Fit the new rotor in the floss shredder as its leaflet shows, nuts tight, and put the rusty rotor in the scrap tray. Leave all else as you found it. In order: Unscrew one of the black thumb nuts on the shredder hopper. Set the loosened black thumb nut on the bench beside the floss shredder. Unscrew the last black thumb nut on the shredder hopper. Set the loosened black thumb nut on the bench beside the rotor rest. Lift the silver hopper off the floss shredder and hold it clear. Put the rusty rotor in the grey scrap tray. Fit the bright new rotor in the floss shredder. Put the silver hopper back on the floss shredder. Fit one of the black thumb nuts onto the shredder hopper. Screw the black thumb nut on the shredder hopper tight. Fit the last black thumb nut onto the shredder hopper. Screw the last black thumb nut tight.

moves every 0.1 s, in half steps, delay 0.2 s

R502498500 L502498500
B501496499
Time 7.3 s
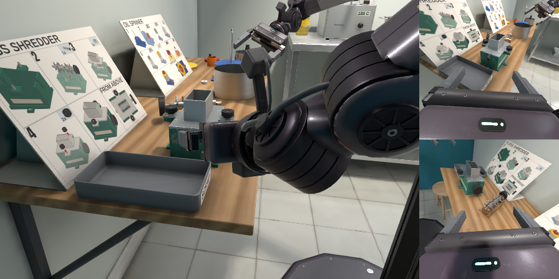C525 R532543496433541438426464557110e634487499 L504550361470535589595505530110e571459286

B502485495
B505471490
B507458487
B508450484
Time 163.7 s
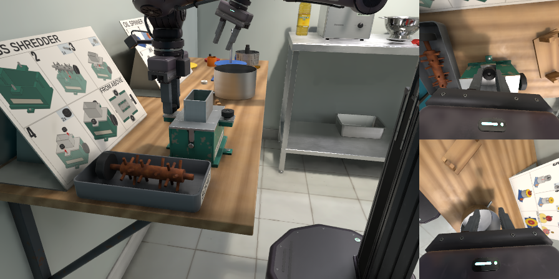C525 R511539518463593505421466552042e620501504 L478563422500600501550499587028e541483380

L502496500500514500500
hold
hold
L504496500500498500512
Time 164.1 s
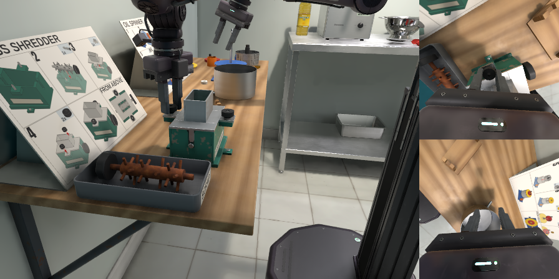C525 R511539518463593505421466552042e620501504 L478563422500600500565499576028e539482379

hold
L504496500500500500500
hold
L502498500
hold
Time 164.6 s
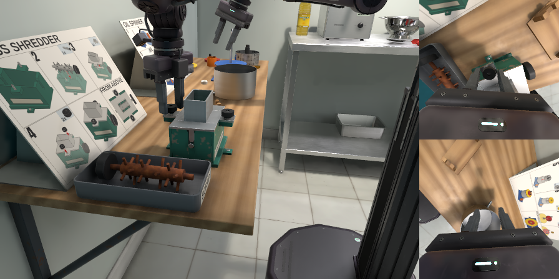C525 R511539517463593505421466552042e620501504 L478562422500600501565499576040e540482379

L502498502500484500500
L502498502500458500500
L504498500500432500500
L504498500500410500500e521520519
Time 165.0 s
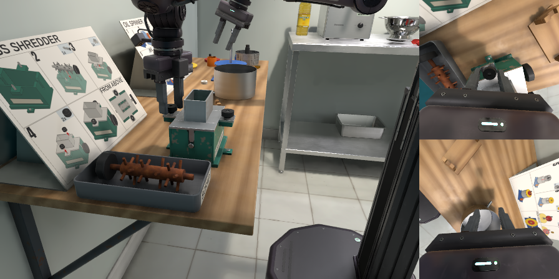C525 R511539518463593505421466552042e620501504 L478562422500600501557499582040e540482379

L504498500500400500500
L502498502500398500500
L500498502498396502500
L502500500498396500500e529524529
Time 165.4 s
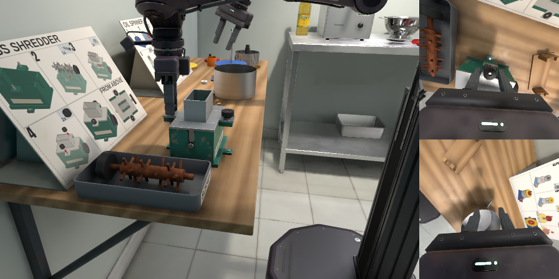C525 R511539517463593505421466552042e620501504 L478562422500600501483499599040e545487383

L502498500500398500500
L504498500500398500500
L502496500500398502500
L504498500500396502500
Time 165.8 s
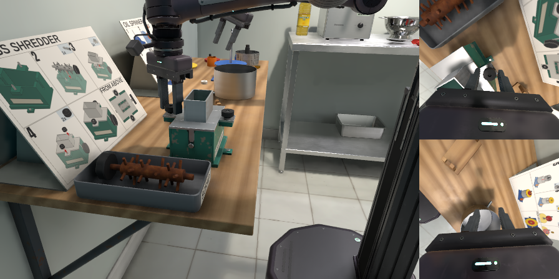C525 R511539518463593505421466552042e620501504 L478562422500600500418500558040e552492390

L502498500500396500500
L502498502500398500500
L502498502498398500500
L502498500498398500500
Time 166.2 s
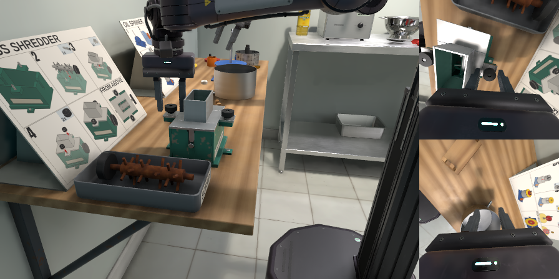C525 R511539518463593505421466552042e620501504 L478562422500600500402500482040e559496394

L502498500500398500500
L502498500500398502500
L502500500500398502500
L500498500500398500500
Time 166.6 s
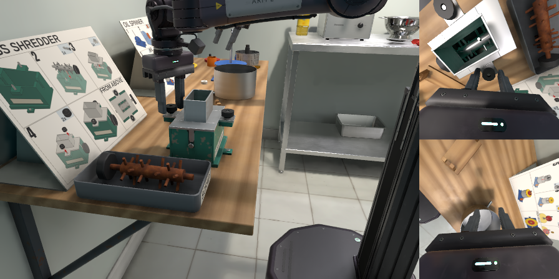C525 R511539518463593505421466552042e620501504 L478562422500600500443500418040e563497397

L502498500500398500500
L502498500498398500500
L502498500498398500500
L502498500500396500500
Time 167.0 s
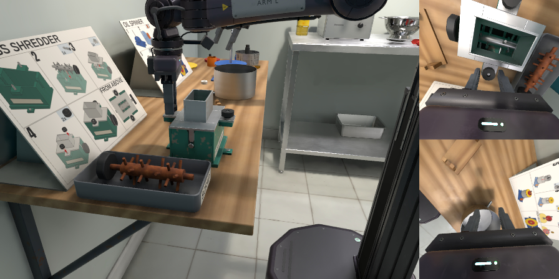C525 R511539518463593505421466552042e620501504 L478562422501600500517499402040e565498400

L502498500500398502500
L502498500500398502500
L502498500500398500500
L502498500500396500500
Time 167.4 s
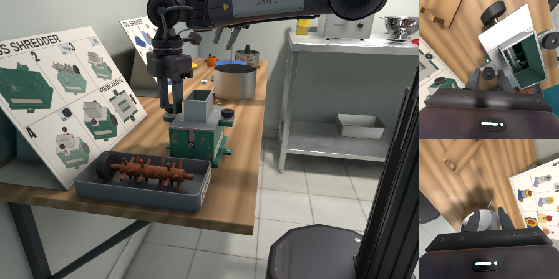C525 R511539518463593505421466552042e620501504 L478562422500600500582500443040e566497402

L500498500500398500500
L500498500500398500500
L502500500500398500500
L502498500500398500500
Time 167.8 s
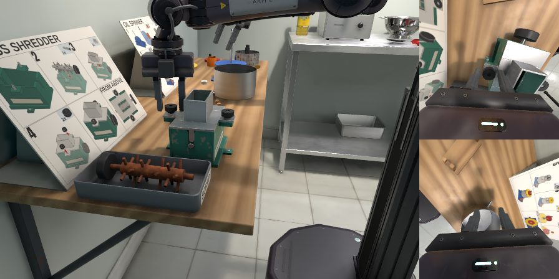C525 R511539518463593505421466552042e620501504 L478562422501600501598499518040e563496407

L502498498498398500500
L502498500498398500500
L502498500500396500500e481484531
L502498500500398500500e486488518
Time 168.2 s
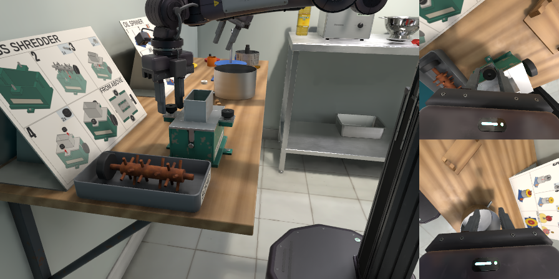C525 R511539518463593505421466552042e620501504 L478562422500600501557500582040e559493414

L502498498500406500500e492494508
L504498498500420500500e496498500
L504498498500444500500e498500498
L502498498500476500500
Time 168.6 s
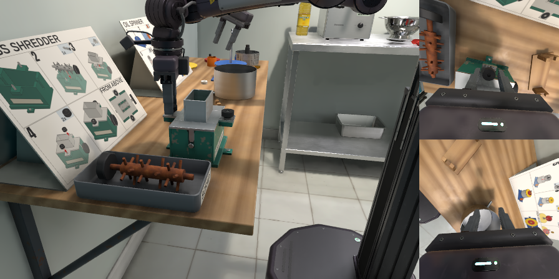C525 R511539518463593505421466552042e620501504 L478562423500600501497499600040e558492416

hold
hold
hold
L502498500500500500477
hold
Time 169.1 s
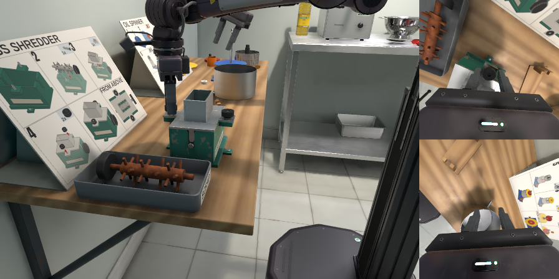C525 R511539518463593505421466552042e620501504 L478562422500600501479499598040e559492416

hold
hold
hold
hold
L502500500500516500500
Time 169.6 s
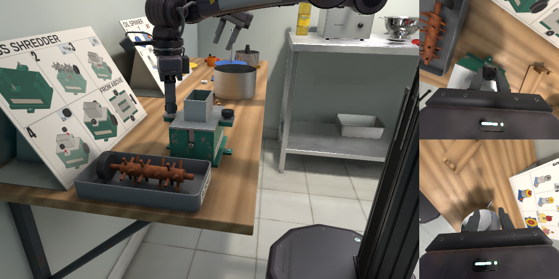C525 R511539518463593505421466552042e620501504 L478562423500600501479499598029e558492416

L502500500500542500500
L502500498500570500500
L502500498500590500500
L502500498500600500500
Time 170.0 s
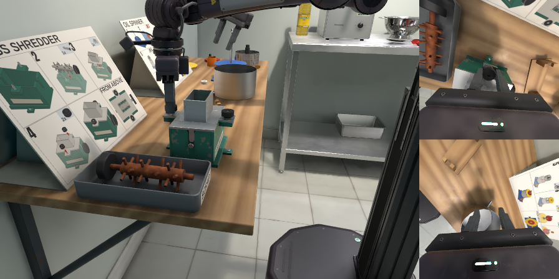C525 R511539518463593505421466552042e620501504 L478562423500600501509499600029e560493413

L502500498500604500500
L502500498500604500500
L502500498500604500500
L502500498500604500500
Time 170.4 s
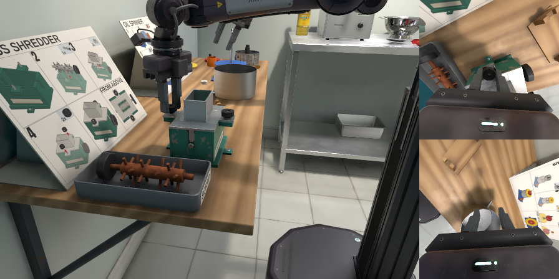C525 R511539518463593505421466552042e620501504 L478562423500600501575499566029e563496407

L502500498500604500500
L502500498500604500500
L502500498500604500500
L502500498500604500500
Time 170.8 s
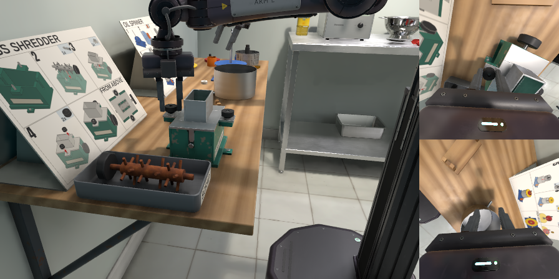C525 R511539518463593505421466552042e620501504 L478562423501600500600499503029e564497404

L502500498500604500500
L502500498500604500500
L502500498500604500500
L502500498500604500500
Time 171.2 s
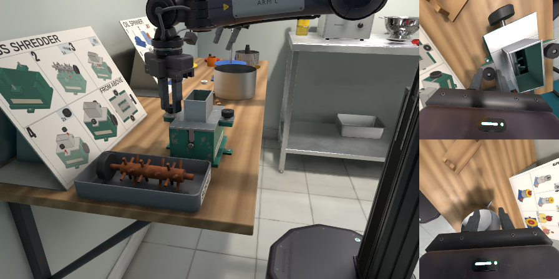C525 R511539518463593505421466552042e620501504 L478562423501600500572499431029e565498401

L500502498500604500500e480494485
L500502498500602500500
L500502498500602500500
L500502498500604500500
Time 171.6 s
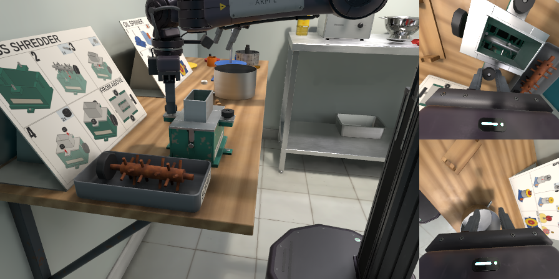C525 R511539518463593505421466552042e620501504 L478562423500600499493499400029e563497397

L500502498500604500500
L500502498500604500500
L500502498500604500500
L500502500500602500500
